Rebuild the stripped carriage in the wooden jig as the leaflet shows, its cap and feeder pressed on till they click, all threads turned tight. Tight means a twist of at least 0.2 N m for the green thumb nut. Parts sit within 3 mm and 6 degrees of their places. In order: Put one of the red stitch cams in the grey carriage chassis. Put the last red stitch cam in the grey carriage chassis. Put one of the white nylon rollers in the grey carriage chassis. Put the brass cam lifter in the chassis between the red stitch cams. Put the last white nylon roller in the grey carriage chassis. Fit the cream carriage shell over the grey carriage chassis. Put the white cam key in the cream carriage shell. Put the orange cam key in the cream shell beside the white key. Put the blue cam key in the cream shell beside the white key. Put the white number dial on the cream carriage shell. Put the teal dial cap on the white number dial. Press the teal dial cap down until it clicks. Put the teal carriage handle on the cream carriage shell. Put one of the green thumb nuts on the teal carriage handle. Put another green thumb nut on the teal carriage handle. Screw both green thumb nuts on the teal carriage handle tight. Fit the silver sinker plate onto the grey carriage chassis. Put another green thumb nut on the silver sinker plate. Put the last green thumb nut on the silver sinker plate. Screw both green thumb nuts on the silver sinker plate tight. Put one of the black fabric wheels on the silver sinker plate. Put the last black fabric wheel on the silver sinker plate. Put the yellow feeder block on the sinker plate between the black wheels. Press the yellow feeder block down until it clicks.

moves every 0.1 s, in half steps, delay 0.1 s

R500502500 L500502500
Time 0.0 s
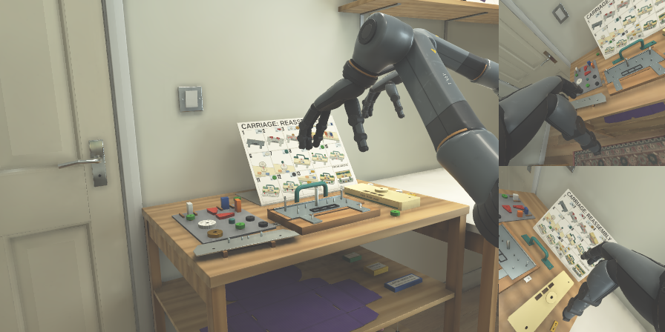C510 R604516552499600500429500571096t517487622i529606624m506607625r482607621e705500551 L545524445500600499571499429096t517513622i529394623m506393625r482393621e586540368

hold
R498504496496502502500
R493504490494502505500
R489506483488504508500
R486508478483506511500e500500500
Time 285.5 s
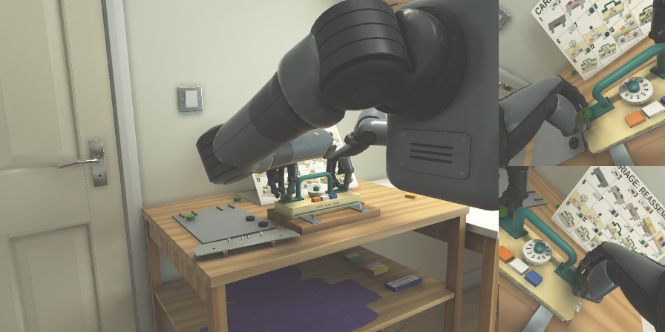C510 R567567537501600500438501578025t516525623i525567624m506566625r487541566e657530469 L522567513500600500558500419023t517474624i525435625m506434625r486457556e491524413

R506502504498402501500t500502500i500500501m500498500 L504502503500402500500t500499500i500502500m500503500r500503508
R504500503499430503500t498501500m500495500 L504500503501428502500i499506500m500506500r501503511
R499500498499466503500i500497499m500495500 L500502500501466502500m500506500
R498500492500488500500m500494500 L498500496501488502500t500496499i500502499m500503498
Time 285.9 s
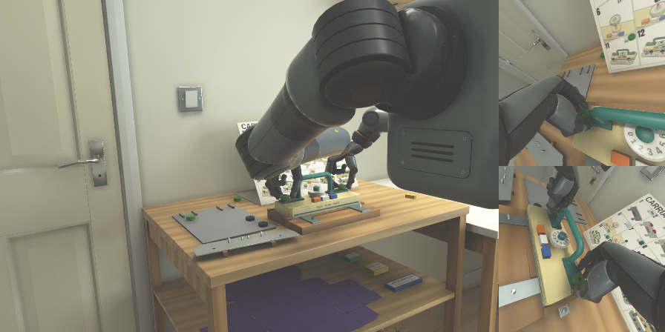C510 R568568538500600500405500532027t518525624i526572626m506563625r487540567e659521473 L523568514500600500594500465021t517474624i525438625m506436626r487460565e507524422

R498500492t500506499i499492498m500498499 L500500496t502484496i500506497m500507496r500500499
R498500492t501517496i499486497m500495497r500500497 Lt502476493i499509496m500510495r500500497
R498500492498498501500t502527491i498480495m500491495 L498500496500500500500t502478493
Rt503531488i498477494m500490495r500500497 Li499510497m500511496r500500497
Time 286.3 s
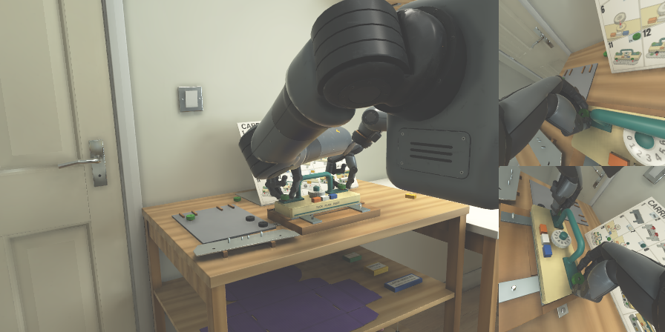C510 R568568538500600501404500530022t517527623i526573626m506558623r487540565e658521473 L523568514500600500595500468017t517471623i525439624m506437624r487460565e508524423

Rr500500497 Lr500500497
R495500491i498476493r500500497 Lr500500497
R493500490t504528489r500500497
R493500490497502499500r500500497 L497500495500504500500r500500497
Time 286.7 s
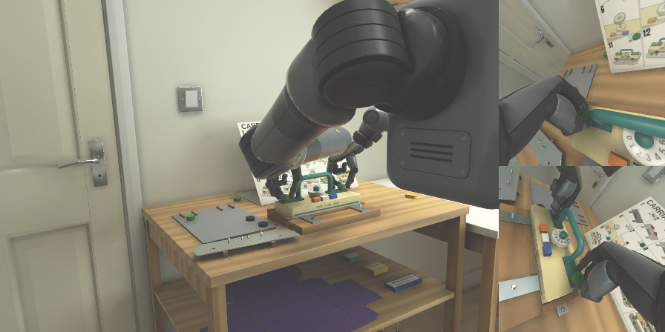C510 R569568539500600501405499530018t516530623i526572626m506556622r487540561e659521473 L523568514500600500595500468016t517471623i525440624m506436625r487460561e508524423

R492500488497514499500 L497500495500518500500
R491498487499524498500t506527489i498477493m500495498r500501498 L499500494500528500500
R487498484500528500500 L499498494500532500500t501479493i499510496m500512495r500499498
R487498484498530501500t510525490i498479493m500498500r500501498 L499500494500532500500t501476491i499512495m500514494e463494485
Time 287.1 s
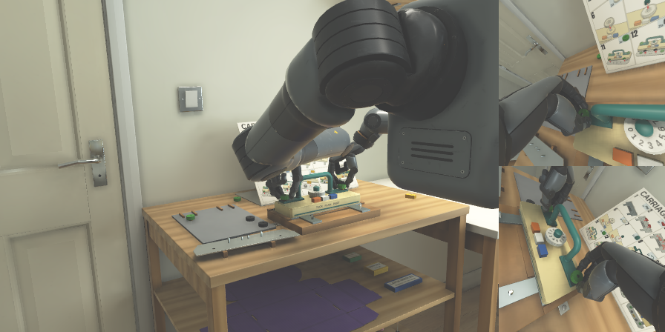C510 R569568539500600501410500543007t512535621i525567625m506550619r487541558e660522472 L523568514500600500589500454016t517471623i525440624m506436625r487460558e505525421

R487498484498532501500 L497500495500532500500t502473490i499513495m500515493r500499499
R486498485498532501500t512524491i498482494m500497499r500501499 L497500495499532498500t502472489i499514495m500516493r500498499
R486498485498530501500t512522492i499484495m500498500r500502499 L496500493499532498500
R484498486500530500500t512520493i499485495m500499500 L496500493499532498500
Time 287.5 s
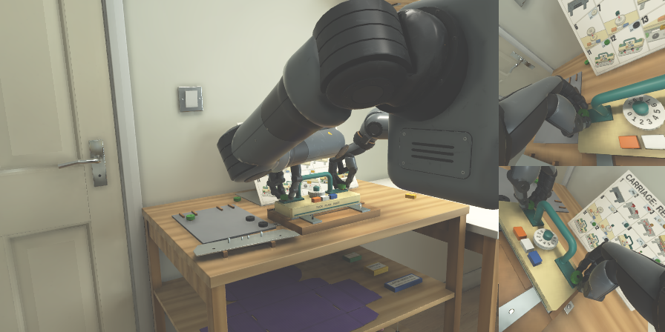C510 R570568539500600500422500563005t511536621i525564625m506549620r487542557e661524471 L523568514500600499575500434015t517470623i525440624m506436625r486458557e498525418

R484498486500532500500t513518494i499487496m500501500 L496500493500532500500
R484498486498532501500t513516495i499488496m500502501 L496500496502532499500
R484498486499532503500t512514496i499489497m500503502 L496500496501534497500
R482498487501532502500t512514496m500503501 L496500496499534498500
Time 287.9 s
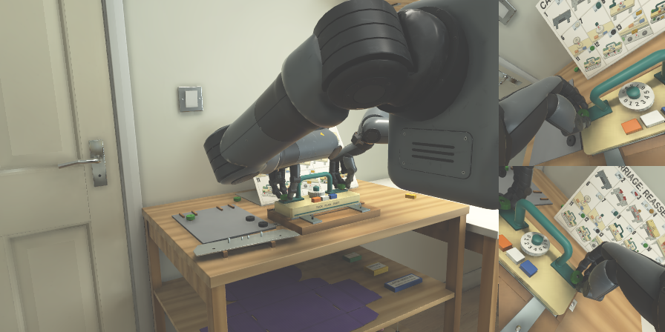C510 R570568539501600500437501578006t512534622i525565625m506549620r486543556e660527469 L524568513499600500560500420015t517470623i525440624m506436625r486457556e493524414

R483498488500532500500t506513496i499490497 L496500496500532500500
R481498489501528502500t505513496m500501500 L496500496500526500500
R481498489t506514496i499489497 L494500496500514500500
Rt508516495i499488497m500498500 Le491488500
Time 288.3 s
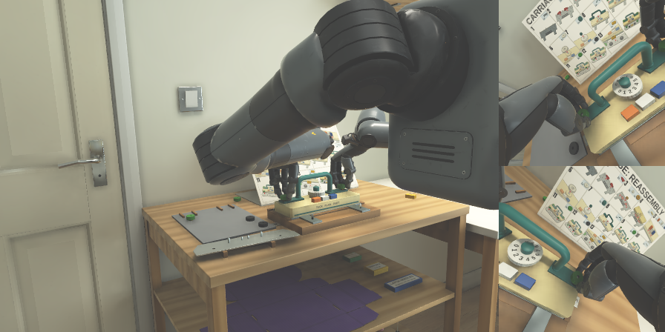C510 R570568539501600500458500591008t510534622i525564625m506552621r486543556e657530469 L524568513499600500539500408015t516470623i525440624m506436625r486457556e488524411

Ri499488496m500498499
R484498490498500501500t509518495i499486496m500496499
Rt510517495i499487496m500497499
hold
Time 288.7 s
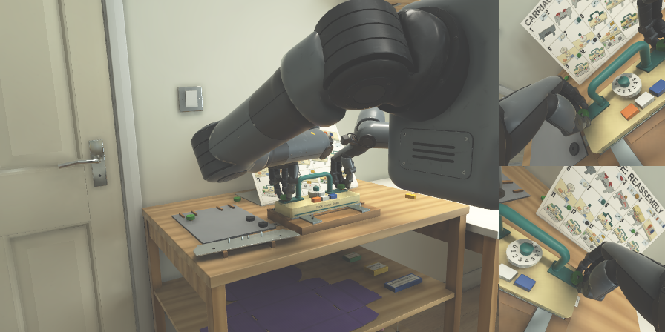C510 R570568539501600500459500591007t510534622i525564625m506551621r486543556e657531469 L524568513499600500538500408015t516470623i525440624m506436625r486457556e488523411

Rt506510498i499492498m500499500 L495500498499506498500
Rt501502500i500499500m500501500 L494500496499522498500
Rt500499500i500501500 L494500496500536500500
Rt501499500i500501500m500502500 L495500498500540500500
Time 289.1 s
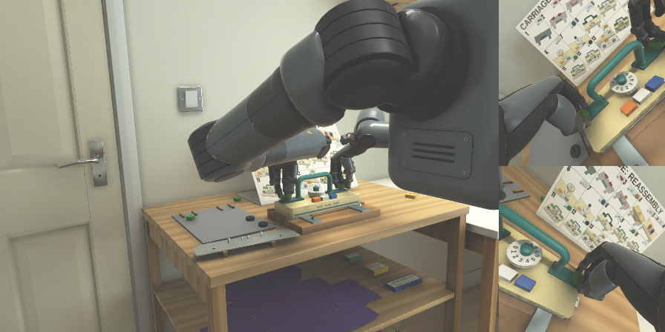C510 R570568539501600500458500591009t509533623i525565626m506552622r486543556e656531469 L524567513500600500528500404015t516470623i525440624m506436625r486457556e486522410

R489490492t502499500i500502500m500502500 L495498498500540500500
R494466496t502498500i500502500m500503500e505480511 L495498498500540500500
R511448508t503493500i501506499m500512501r500499503 L493498499500542500500
R549454527t504493501i500504499m500514501r500499505 L492498497500542500500
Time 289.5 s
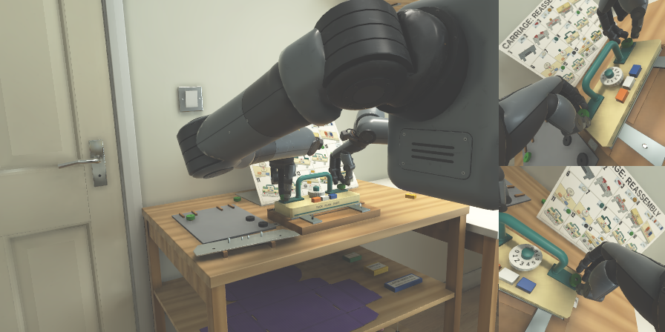C510 R569563539500600500458500591015t511530623i525568626m506556622r486543556e657529470 L524567513500600500498500400015t516470623i525440624m506436625r486457556e483520408

R576474540t504495501i500501500m500511502r500499505 L491498500500540500500
R582482542t504498501i500498500m500504501r500499505 L492498502500540500500
R561486532r500499505 L494498501500534500500
R529494517r500499504 L492498502500518500500
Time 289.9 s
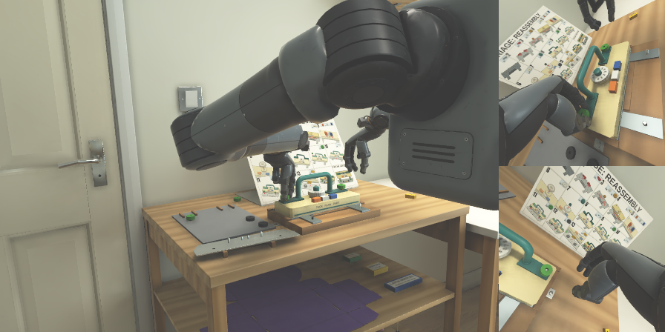C510 R583557546500600500458500591029t515524624i526570625m506569624r487542562e665523469 L524567512500600500471500404015t517470623i525440624m506436625r486457556e480517407

Rr500499503
hold
L495498503500500500500
R497502499 L492498502
hold
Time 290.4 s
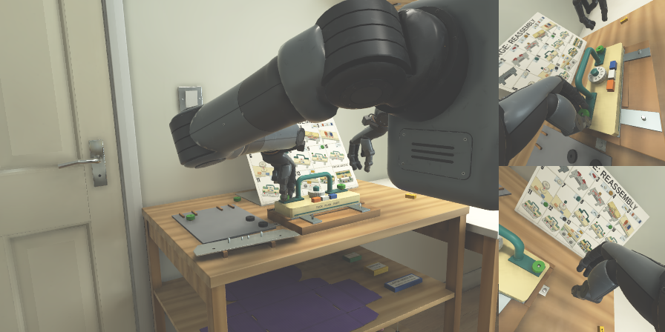C510 R587556548500600500458500591029t516524624i526569625m506569624r487540567e666522468 L524567512500600500463500407015t517470623i525440624m506436625r486457556e480516408

hold
Lt501476492i499512496m500514494
L495498503500502500500t500490497i500505498m500506498
Lt500501500i500499500m500499500
L495500503500492500500i500499500
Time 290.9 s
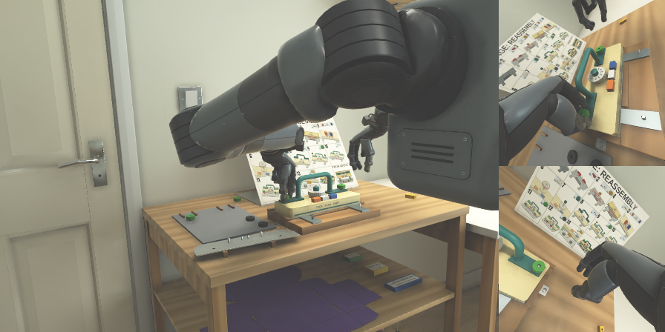C510 R587556548500600500458500591029t516524624i526569625m506569624r487540567e666522468 L524567512500600500461500408017t517471623i525439624m506436625r486457556e480515408

L496500502500456500500t500501500i500499500m500498500
L498502501500418500500t500501500i500498500m500498500
L501502502501400502500t500502500i500498500m500497500
L501502502501396502500
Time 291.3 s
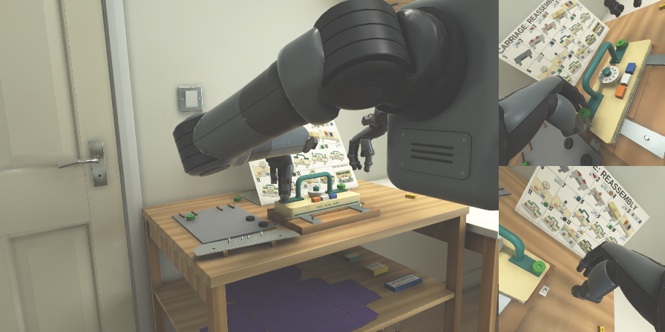C510 R587556548500600500458500591029t516524624i526569625m506569624r487540567e666522468 L523567513500600499502499400022t517473623i525435625m506433625r486457556e482519408

L501502502503394501500t500501500m500499500
L501502502503394501500i500500499
L501502502503394501500
L501502502500398500500t499498500i500503500m500504499r500503510e592494557
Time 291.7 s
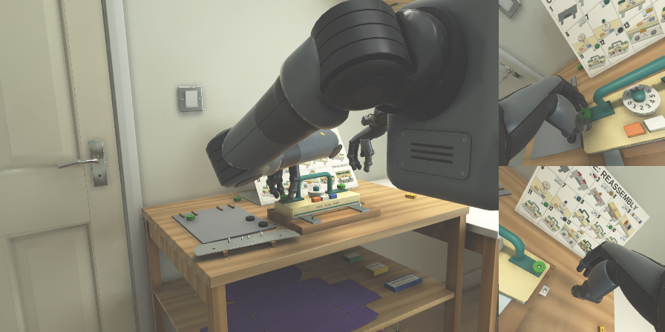C510 R586556548500600500458500591029t516524624i526569625m506569624r487540567e666522468 L523567513501600500572500431025t517475623i525435624m506432625r486457556e494526414

L502502499498430501500t499495500m500507499
L502500499499468503500i500503500
Lt501500500i500501500m500501500r500500503
L499502498500498500500t502490497i500505498m500504498r500499500
